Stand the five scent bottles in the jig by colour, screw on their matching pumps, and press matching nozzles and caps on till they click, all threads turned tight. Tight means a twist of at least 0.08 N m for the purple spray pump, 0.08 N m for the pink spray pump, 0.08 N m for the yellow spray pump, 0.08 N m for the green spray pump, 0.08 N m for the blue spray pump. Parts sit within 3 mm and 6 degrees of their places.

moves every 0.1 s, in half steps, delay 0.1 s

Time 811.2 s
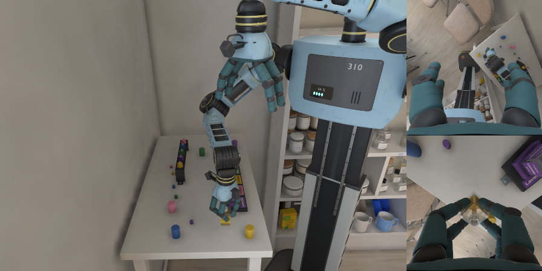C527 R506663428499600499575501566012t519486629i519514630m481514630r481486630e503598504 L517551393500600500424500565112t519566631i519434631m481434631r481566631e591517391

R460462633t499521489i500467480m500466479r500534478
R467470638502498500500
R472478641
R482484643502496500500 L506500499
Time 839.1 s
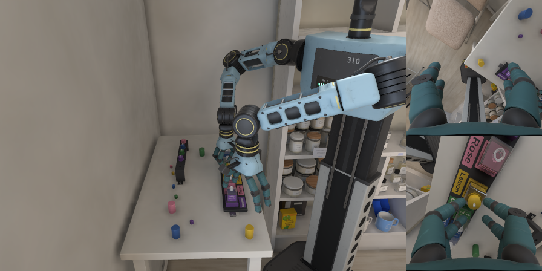C527 R514664502500600500411500455029t518478631i519523631m481522631r481478631e531572567 L519626405500600500442500581112t519566631i519434631m481434631r481566631e589544385

hold
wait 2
R502496500t500506500i500496500m500495500r500505500
Rt500511500i500490500m500489500r500511500
Rt500505498i500493498m500493498r500508498
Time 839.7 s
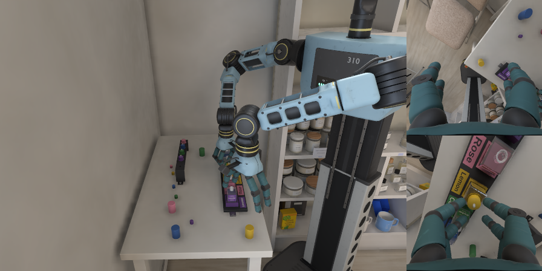C527 R514664502500600500412500453024t518481631i519521631m481520631r481480631e531572567 L519626405500600500442500581112t519566631i519434631m481434631r481566631e589544385

Rt500515493i500477490m500477490r500523489
R502498498t500526484i500462475m500464475r500536475
R504498499500504500500t500532479i500455464m500461467r500539467
R508498499500524500500m500467472r500533472
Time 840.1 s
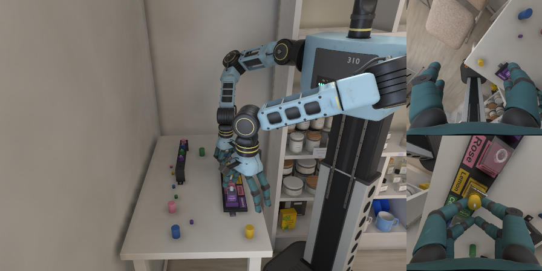C527 R514664502500600500412500453015t518485630i519516630m481505626r481495626e531572567 L519626405500600500442500581112t519566631i519434631m481434631r481566631e589544385

R512498502500552500500t500531481i500454463m500466471r500533471
R518498503500590500500
R522498502500622500500
R527498499500642500500
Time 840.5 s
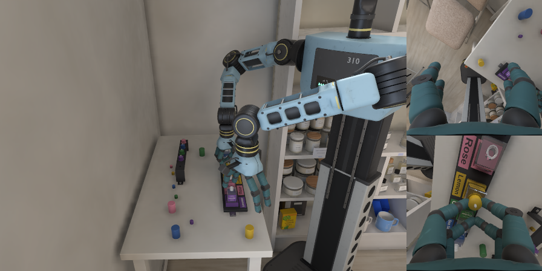C527 R515664502500600500401500484014t518486629i519516630m481505626r481496626e532572568 L519626405500600500441500581112t519566631i519434631m481434631r481566631e589544385

R525498494500650500500
R524498488500652500500
R523498484500652500500
R518498481500652500500
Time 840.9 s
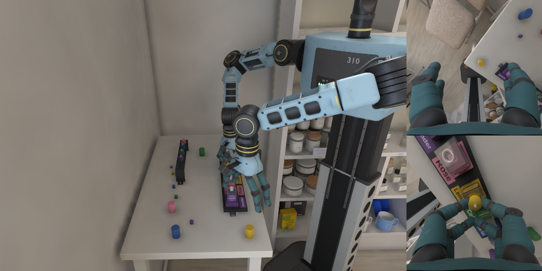C527 R519664502500600500416500554014t518486629i519516630m481505626r481496626e533573568 L519626405500600500442500581112t519566631i519434631m481434631r481566631e589544385

R514500478500652500500
R507498475500652500500
R502500476500654500500
R496498475500654500500
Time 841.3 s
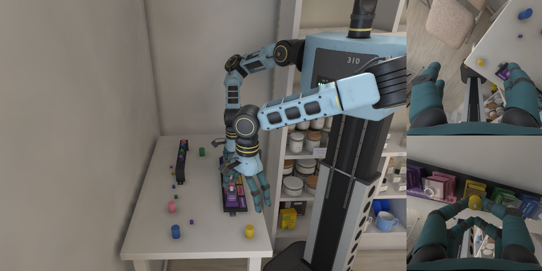C527 R521664498500600500488500599014t518486629i519516630m481505626r481496626e534578567 L519626405500600500442500581112t519566631i519434631m481434631r481566631e589544385

R494498479500652500500e520546489
R489498482500652500500
R484500485500652500500
R482500489500652502500t501530482i500454462
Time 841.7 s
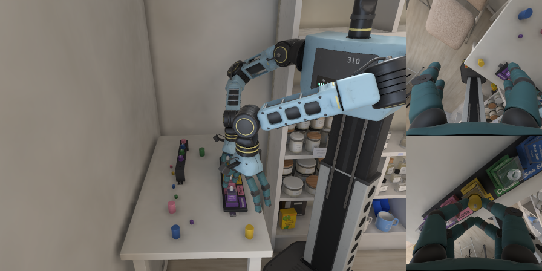C527 R519664495501600500568500573014t518486629i519516630m481505626r481496626e537585565 L519626405500600500442500581112t519566631i519434631m481434631r481566631e589544385

R481500493500652502500
R480498498502652500500
R479498502502648500500
R482498507502628500500
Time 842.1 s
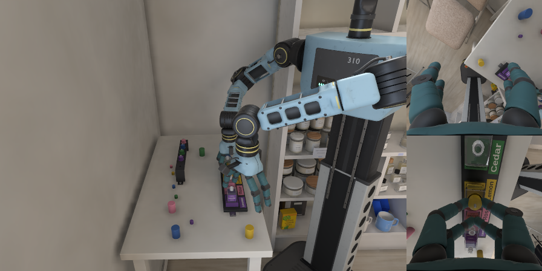C527 R516664493500600499600500495014t519486629i519516630m481505626r481496626e541591564 L519626405500600500442500581112t519566631i519434631m481434631r481566631e589544385

R488498508500602502500t499524488i500461474m500473480r500527480
R495500507500562502500t500509497i500485494m500490495r500510495
R500500502500532502500t501499500i500501500m500501500r500499500
Rt501497500i500503500m500503500r500497500
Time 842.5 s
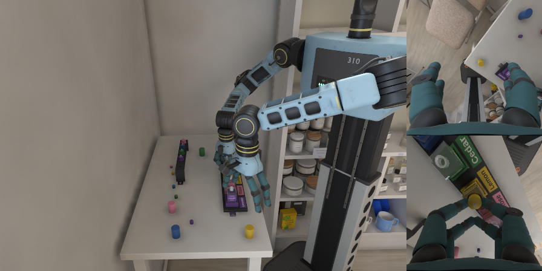C527 R513664494500600499577499437015t518486629i519517630m481505626r481495626e545595563 L519626405500600500442500581112t519566631i519434631m481434631r481566631e589544385

Rt501496500i500504500m500504500r500496500
hold
hold
Ri500501500m500506501r500494501
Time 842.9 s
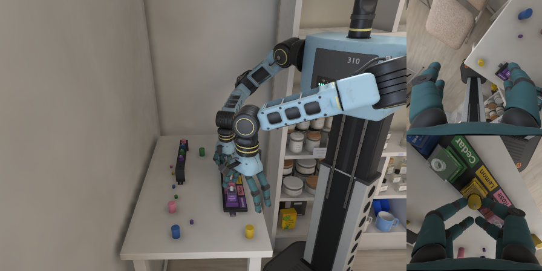C527 R513664494500600499574500433023t519481630i519521630m481509627r481491627e545596563 L519626405500600500442500581112t519566631i519434631m481434631r481566631e589544385

R502498500t499498501m500509503r500491503
Rm500509503r500490503
Rt499497501i500501501m500508503r500492503
Rr500494502
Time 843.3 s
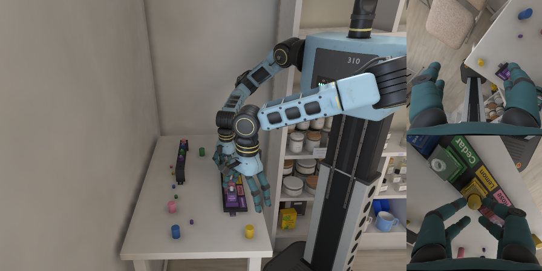C527 R513664494500600499574500433025t519480630i519521630m481517629r481484629e545596563 L519626405500600500442500581112t519566631i519434631m481434631r481566631e589544385

hold
Rm500502501
hold
Rt500504500i500495500m500496500r500504500
R504496499502500498500m500495500
Rt500504500m500497499r500503500
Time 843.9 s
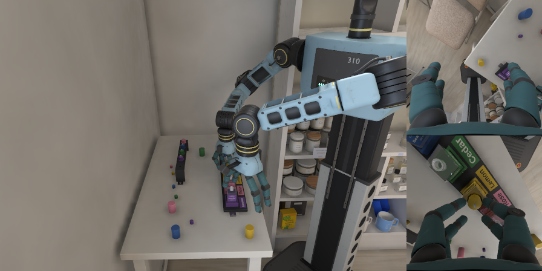C527 R513664494500600499574500433024t518480631i519520631m481520631r481480631e545596563 L519626405500600500442500581112t519566631i519434631m481434631r481566631e589544385

Rt500509497i500485494m500485495r500514495
Rt500521490i500467482m500468483r500531484
Rt500531481i500455466m500457468r500543468
R504498501500510500500t500532480i500455464m500466471
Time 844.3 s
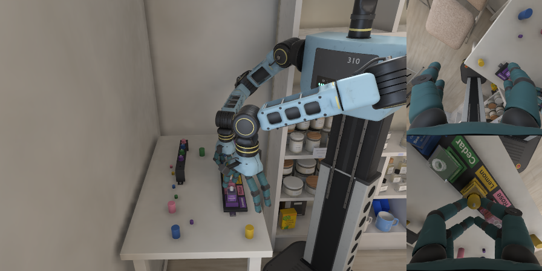C527 R513664494501600500574500433014t518485629i519515630m481504626r481495626e545596563 L519626405500600500442500581112t519566631i519434631m481434631r481566631e589544385

R502498502500528500500t500530483i500456467m500469475r500531475
R499498508500556502500t500524488i500462474m500475482r500525482
R496498511502584502500t501518492i500468482m500482489r500519489e532526494
R496500513502594502500
